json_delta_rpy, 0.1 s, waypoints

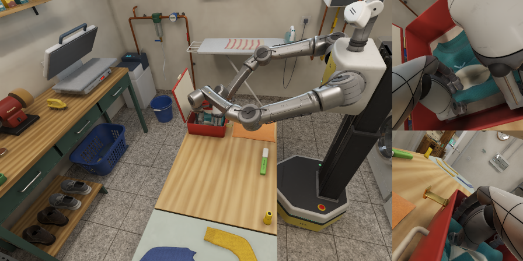R 654 197 43, -1 37 -93, -12 92 37, 25, tips 15 30 134, 25 71 135, 7 70 135, -11 71 131. L 768 206 43, -7 36 -93, -28 89 36, 26, tips 15 -30 134, 25 -72 135, 6 -73 135, -11 -71 131. Base. Camera 340 1131 934, 33 -66 -67, -93 -36 -10

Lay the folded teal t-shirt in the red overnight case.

{"right": {"position": {"x": -0.2, "y": 1.2, "z": 0.0}, "rotation": {"roll": -0.1, "pitch": 0.0, "yaw": 0.0}, "grip": 0.23, "thumb": {"thumb_x": 0.0, "thumb_y": 1.0, "thumb_z": 0.0}, "index": {"index_x": 0.0, "index_y": 1.0, "index_z": 0.0}, "middle": {"middle_x": 0.0, "middle_y": 0.5, "middle_z": 0.0}, "ring": {"ring_x": 0.0, "ring_y": -0.7, "ring_z": 0.2}}, "left": {"position": {"x": -0.1, "y": 0.1, "z": -0.4}, "rotation": {"roll": -0.8, "pitch": 0.3, "yaw": 0.0}, "grip": 0.10, "thumb": {"thumb_x": 1.0, "thumb_y": -14.0, "thumb_z": -4.0}, "index": {"index_x": 0.0, "index_y": 6.0, "index_z": -2.0}, "middle": {"middle_x": 0.0, "middle_y": 4.0, "middle_z": -1.0}, "ring": {"ring_x": 0.0, "ring_y": 3.2, "ring_z": 0.0}}, "base": {"forward": 0.0, "left": -0.6, "turn_left": 0.0}}
